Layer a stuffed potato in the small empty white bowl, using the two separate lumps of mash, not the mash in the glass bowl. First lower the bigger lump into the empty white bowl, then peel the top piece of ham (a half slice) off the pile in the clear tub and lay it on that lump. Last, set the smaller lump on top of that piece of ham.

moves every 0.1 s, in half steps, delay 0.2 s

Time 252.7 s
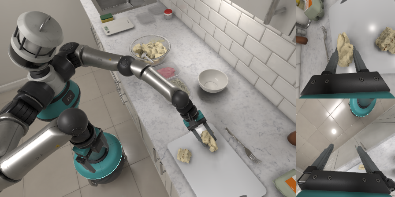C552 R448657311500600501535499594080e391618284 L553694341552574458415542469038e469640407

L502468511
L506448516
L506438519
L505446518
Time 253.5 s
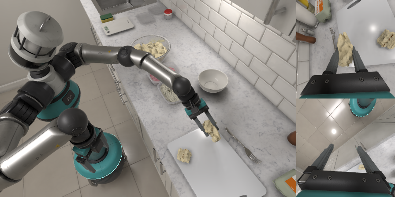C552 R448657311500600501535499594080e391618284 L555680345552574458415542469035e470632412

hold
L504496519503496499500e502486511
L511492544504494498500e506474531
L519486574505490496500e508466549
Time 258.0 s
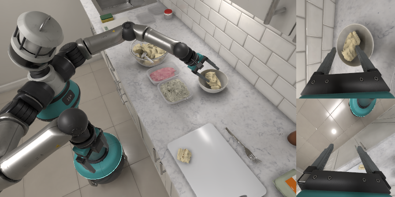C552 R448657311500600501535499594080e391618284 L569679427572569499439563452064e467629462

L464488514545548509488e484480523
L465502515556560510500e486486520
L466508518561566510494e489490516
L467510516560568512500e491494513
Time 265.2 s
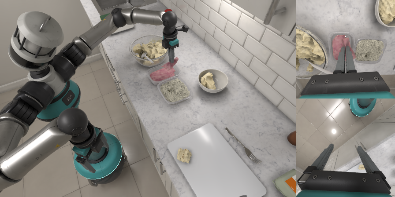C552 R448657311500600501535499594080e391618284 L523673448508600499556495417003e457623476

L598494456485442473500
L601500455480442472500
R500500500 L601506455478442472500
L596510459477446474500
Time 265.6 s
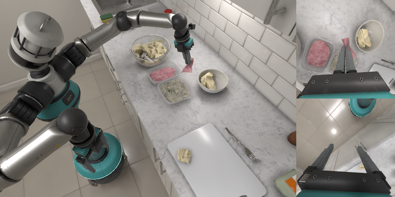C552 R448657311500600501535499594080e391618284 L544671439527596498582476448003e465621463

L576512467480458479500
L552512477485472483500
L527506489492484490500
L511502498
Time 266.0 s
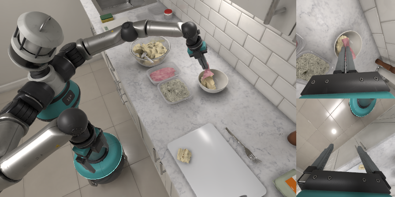C552 R448657311500600501535499594080e391618284 L563673431544590498589456487003e471626447

hold
hold
hold
hold
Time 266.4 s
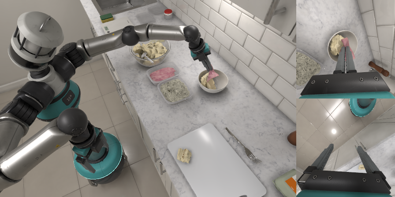C552 R448657311500600501535499594080e391618284 L567674429548588498587452494003e472628444

L496512502
L494526505
L493538507e495504528
L491542506
L492536504
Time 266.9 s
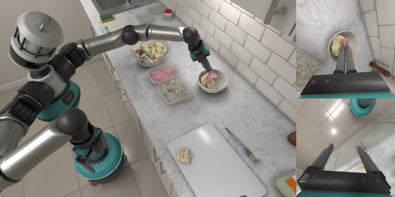C552 R448657311500600501535499594080e391618284 L566676430548588498587452494003e472628447

L496530502
L499524502
L500520500
L500514500
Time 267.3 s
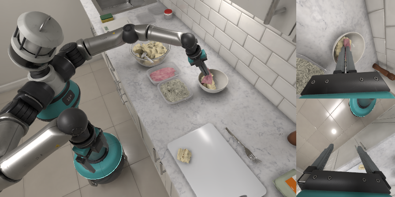C552 R448657311500600501535499594080e391618284 L565684431548588498587452494003e471630451

hold
hold
hold
L500502500499500502511
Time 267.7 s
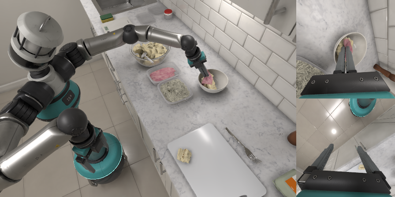C552 R448657311500600501535499594080e391618284 L564686431549587498587451494003e471631452

L500498500500500500520
L501496498500500500500
L500492500
L496478499
L492460497500500500503
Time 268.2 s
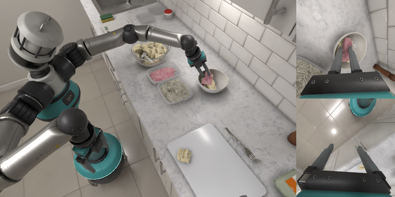C552 R448657311500600501535499594080e391618284 L565685431549587498587451494023e471631452

L485448490503504499500
L477448477506512499511
L464466446513528499500e490466508
L452490414520540499514
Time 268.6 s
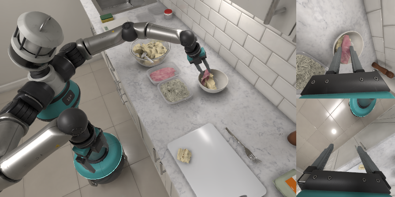C552 R448657311500600501535499594080e391618284 L563678430549587498587451493026e470627453

L446502395523548499500
L447506393523550499514
L448506396522552496500e504486469
L446506392522552496512e503482461
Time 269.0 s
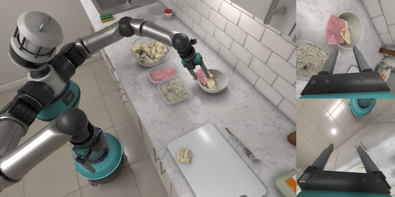C552 R448657311500600501535499594080e391618284 L554674413548587496581454464049e469622453

L447506393522550496500e504484452
L449506394524550497504e504488442
L446506392525550495500
L447506393523550494500
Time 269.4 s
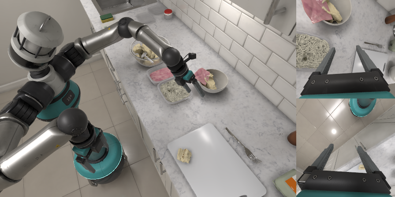C552 R448656311500600501535499594080e391618284 L543675390549587493559461429069e469618445

L447506393521550495500
L447506393521550495500e494496428
L446506395523550494500e488498422
L447504393523550491500e483502418
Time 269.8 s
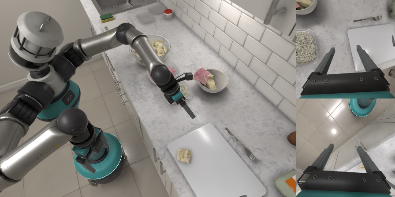C552 R448657311500600501535499594080e391618284 L532676366548587490526475407072e470617430

L449508397522548493500e481508419
L453506407519544494500e479510425
L464504429513534495500e481508443
L477502453509522497500
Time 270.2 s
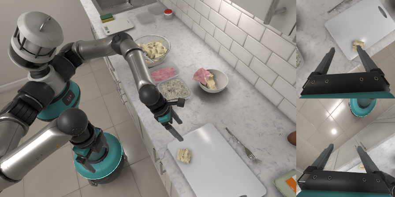C552 R448656311500600501535499594080e391618284 L520678341548587487486493401072e466618409

L491500477504512498500
L497500493
hold
hold
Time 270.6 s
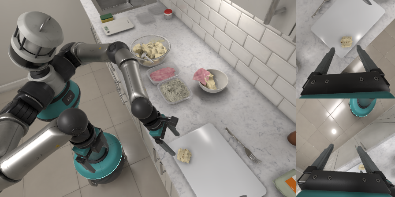C552 R448657311500600501535499594080e391618284 L516678332548587486471500404072e464619403

L506500516496494499496
L513500538488488499489
L524500567481478499500
L529500588477472499491
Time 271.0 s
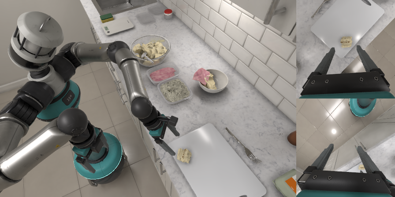C552 R448657311500600501535499594080e391618284 L516678333548586485473499404070e464619405

L535500601472468498500e518484612
L536500607468466500491e512490617
L534500609466466501500e505502620
L536500607467468499493e497512617
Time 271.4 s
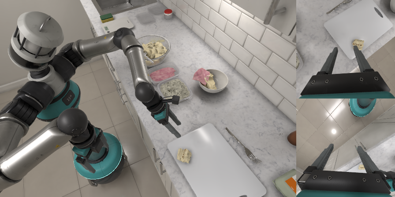C552 R448657311500600501535499594080e391618284 L522678351553582480491482402052e469616425

L536502607467468502500e489520614
L536500607466470503500e481524608
L536500607464470502500
L534500609464470502500
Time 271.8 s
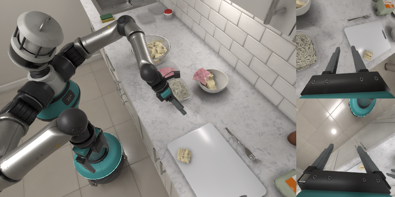C552 R448657311500600501535499594080e391618284 L529678374559576474514458410037e468618451

L536500610464472502500
L537500608463472504500
L536500607464472507500
L535498604465474505500
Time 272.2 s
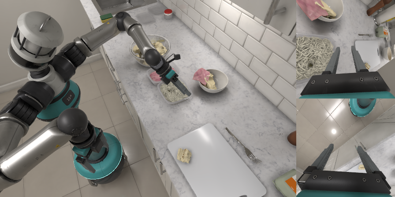C552 R448657311500600501535499594080e391618284 L536678398565569467532436430037e460626473

L533498600465476505500
L531500592466480503500
L524500570474484502500
L514500546484490501500
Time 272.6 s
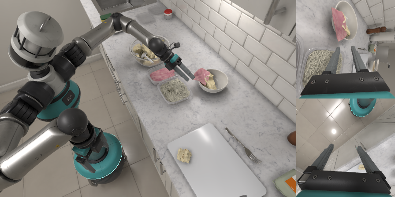C552 R448657311500600501535499594080e391618284 L543678421569562463546422457037e450634487

L507498522492494502500
hold
hold
hold
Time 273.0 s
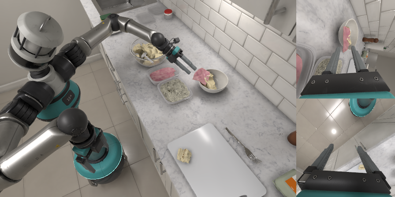C552 R448657311500600501535499594080e391618284 L546678432572557460550418473037e446637491

L500500500
L501502498
L508508496e508490491
L516514491
L522516489
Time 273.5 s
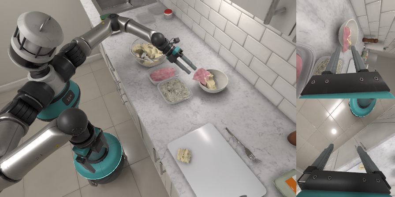C552 R448657311500600501535499594080e391618284 L546678432572557461550418473037e446637491

L521520488
L517516490
L513514492500500500485
L509508494
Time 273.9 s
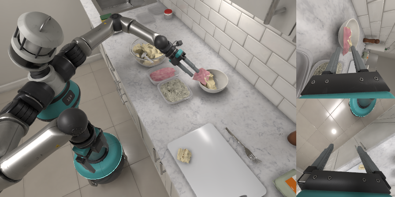C552 R448657311500600501535499594080e391618284 L550682430572557461550418473037e450635487

L506504499500500500475
L503502499
L503500499500500500484
hold
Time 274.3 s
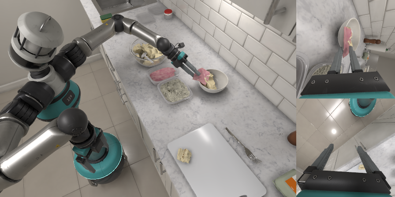C552 R448657311500600501535499594080e391618284 L552684429572557461550418473012e452635485

L501498498
hold
L501494498
L504480498
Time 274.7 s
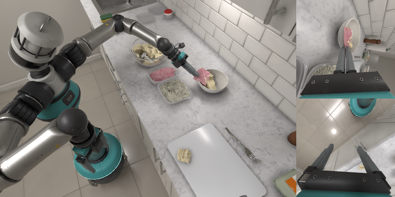C552 R448657311500600501535499594080e391618284 L553684429572557461550418473002e452635485

L509464497
L520456492500496500500
L529456486500490500500
L542466478500480500500
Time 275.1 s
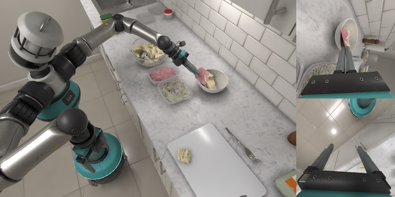C552 R448657311500600501535499594080e391618284 L554680428572557461550418473002e453634484

L553482473500472500500
L550492474501470498500
L539496478501476498500
L521498490500486500500
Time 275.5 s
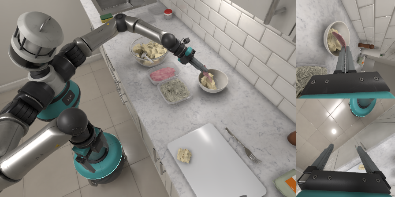C552 R448657311500600501535499594080e391618284 L564672423577557472554418481002e461630473

L507500497
hold
hold
hold
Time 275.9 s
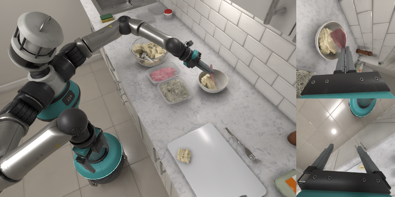C552 R448657311500600501535499594080e391618284 L568672421579557480555418486002e464629469

hold
L500500500
L503502499500504500500
L511504495499516502500
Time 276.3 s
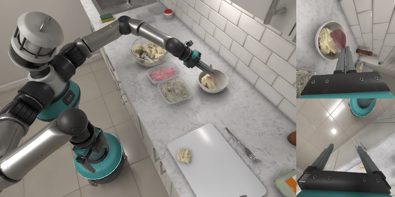C552 R448657311500600501535499594080e391618284 L568672421579557479555418486002e463629469

L517504492499528502500
L521500490500534500500
L520504492499532497500
L513516495499526497500
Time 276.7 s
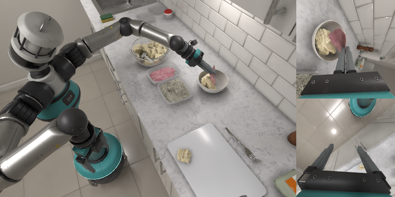C552 R448657311500600501535499594080e391618284 L570673420575558468554419478002e464631468

L507526497499516497500
L498530499500506500500
L492528502502498501500
L485526504503492502500
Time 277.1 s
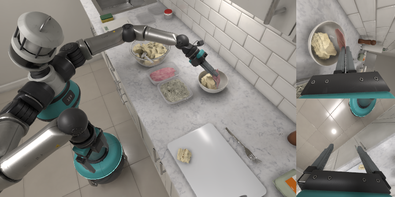C552 R448657311500600501535499594080e391618284 L573677420570557457549418470002e467638465

L481520506504488505500
L477516509504484505500
L476512510503482507500
L476510510503482507500
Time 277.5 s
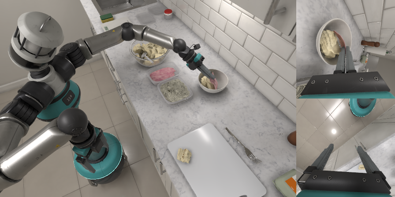C552 R448657311500600501535499594080e391618284 L570682420571560462553420472002e465637467

L476508510503482507500
L474508509503482507500
L478506507501484506500
L488502504501490503500
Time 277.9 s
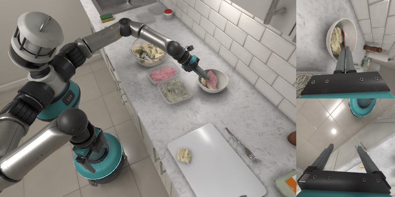C552 R448657311500600501535499594080e391618284 L564684422573563473559422478002e463633470

hold
hold
hold
L500500500500498500510
L499500502500498500507
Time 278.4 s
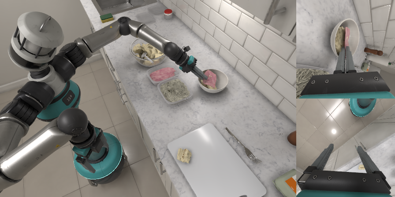C552 R448657311500600501535499594080e391618284 L562684423573564478562423481002e462632472

L497498501500500500514
L499492502
L500488500
L494486501
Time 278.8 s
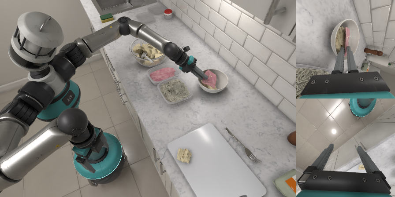C552 R448657311500600501535499594080e391618284 L562684423573564478562423482015e462631472

L485484504
L480480508
L480474508e485486519
L481464506e487484515
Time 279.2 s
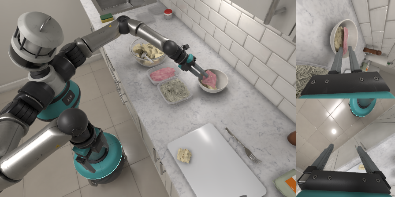C552 R448657311500600501535499594080e391618284 L560681423573564478562423482018e461631473

L482454505e484482516
L485456504
L491464503
L496480502
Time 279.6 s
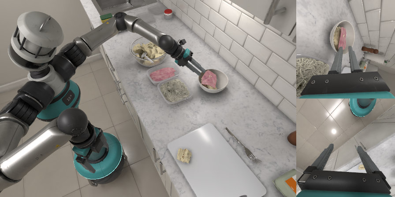C552 R448657311500600501535499594080e391618284 L556673425574564478562423482018e458628477

hold
hold
hold
L492502480507508500506
L481506458517516500519
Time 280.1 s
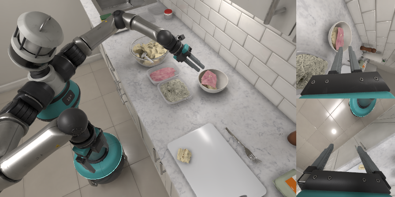C552 R448657311500600501535499594080e391618284 L555668425573564478562423482018e457626478

L467508428527524499500
L459510408536532498523
L455510396538536497500e526468440
L454512393539538500520e526466430
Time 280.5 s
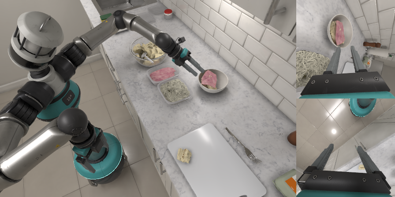C552 R448657311500600501535499594080e391618284 L551670417571567478559426467037e459625475

L453512392539540500500e524470427
L452514394537540499513e521474420
L451512391537542499500e520476412
L451512388537544499500e514480405
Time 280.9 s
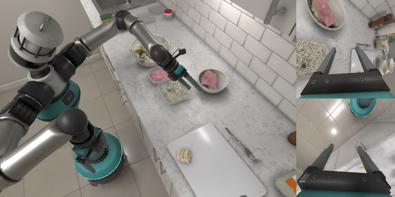C552 R448657311500600501535499594080e391618284 L541672391564574479541444428070e466617456

L448512384536546501500e511486399
L449514387536546501500e505494397
L449512387534548499500e499500395
L448512384534550499500e492508392
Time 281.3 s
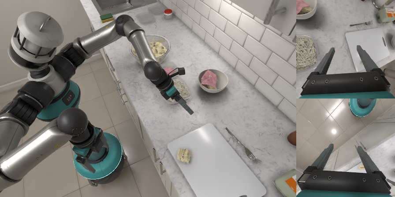C552 R448657311500600501535499594080e391618284 L532675369558579480517464408074e468614440

L451510388532548500500e485512395
L454510398528544502500e482520403
L466508423522534500500e482520424
L477506448514524500500e483514447
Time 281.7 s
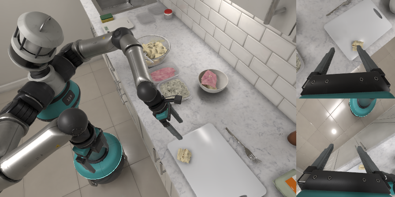C552 R448657311500600501535499594080e391618284 L521677344551584482483489402074e467615417

L488502475506514499500
hold
hold
hold
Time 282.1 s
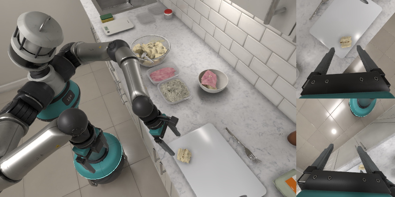C552 R448657311500600501535499594080e391618284 L516678332547587482465500406074e464618405

L512516494500498500500
L523532487500496500500
L532548481500496500500
L537554482500496500500
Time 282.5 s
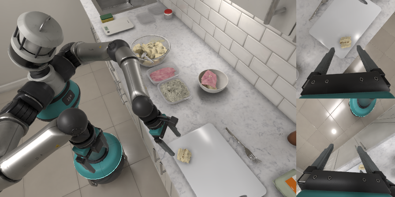C552 R448656311500600501535499594080e391618284 L517679332547586482465500406074e464619404

L529554486500496500500
L521548490
L515540493
L511534495498500499483
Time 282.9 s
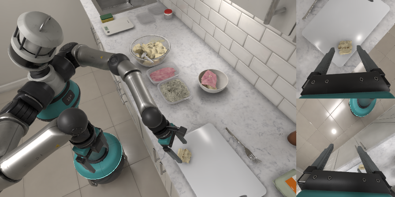C552 R448657311500600501535499594080e391618284 L524690328547587484468500405074e463630396

L506520499
L501508498500500500477
L500502500
L498502499500500500490
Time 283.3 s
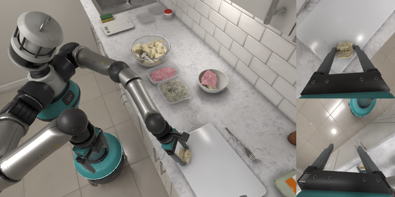C552 R448657311500600501535499594080e391618284 L526698328547587484468500405059e462636394

hold
L500500500500500500495
L500498500
L500496500500500500496
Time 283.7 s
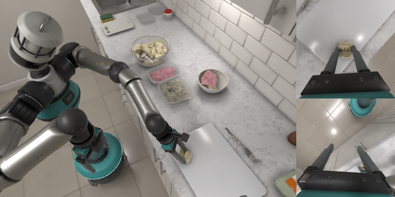C552 R448657311500600501535499594080e391618284 L526698327547587484468500405041e462636393

L500496500
L500494500
L500486500
L502480501500500500496
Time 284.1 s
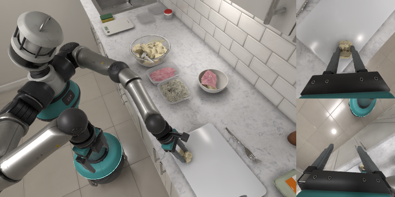C552 R448657311500600501535499594080e391618284 L526697327547587484468500405034e462636394

L502468504
L506458509
L507450515
L508452517e503466514
